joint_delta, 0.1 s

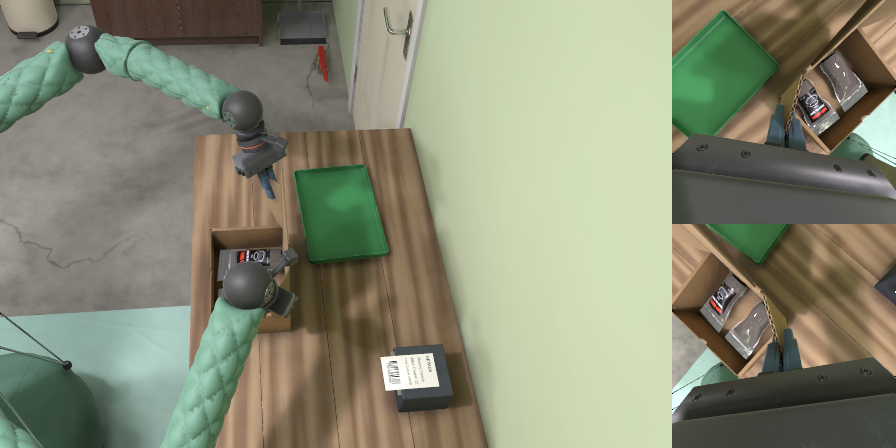R joints 73 67 -50 112 -92 88 9, 749 -395 183, 39 25 -89, 55 -83 0, 2. L joints 99 21 -85 86 -78 72 -10, 851 -127 183, 12 -44 -89, -97 -26 0, 2. Torso joints 490. Base. Camera 469 -1050 1382, 31 52 -80, 89 -45 6

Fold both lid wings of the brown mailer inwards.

R510493487537425520670501 L526508468550432466694501 B500500500
